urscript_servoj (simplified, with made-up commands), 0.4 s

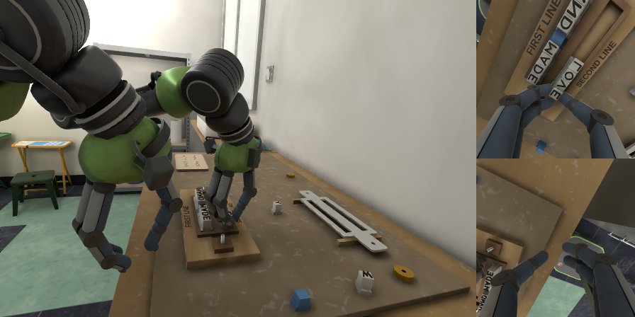R joints 22 -7 136 32 -100 141, 405 -290 899, 0 0 -100, -86 -51 -1, 21, tips 0 -20 145, 12 18 147, -12 19 147. L joints -45 37 69 -34 -94 -113, 551 -171 863, -7 -3 -100, 88 48 -7, 7, tips 0 13 145, 12 -13 147, -12 -10 146. Torso joints 569. Base. Camera 446 -552 1080, 27 93 -27, 96 -26 7
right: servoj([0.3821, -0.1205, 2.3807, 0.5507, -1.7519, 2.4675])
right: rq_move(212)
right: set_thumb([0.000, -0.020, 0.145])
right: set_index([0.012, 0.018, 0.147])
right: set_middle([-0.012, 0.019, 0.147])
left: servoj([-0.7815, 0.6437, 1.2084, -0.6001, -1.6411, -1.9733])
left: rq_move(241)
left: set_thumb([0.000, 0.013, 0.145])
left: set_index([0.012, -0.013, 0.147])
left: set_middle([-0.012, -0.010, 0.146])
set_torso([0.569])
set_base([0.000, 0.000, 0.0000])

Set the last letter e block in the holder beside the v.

left: servoj([-0.7809, 0.6402, 1.2017, -0.5958, -1.6240, -1.9828])
left: rq_move(255)
left: set_thumb([0.000, 0.009, 0.144])
left: set_index([0.012, -0.009, 0.145])
set_base([0.000, 0.000, -0.0002])
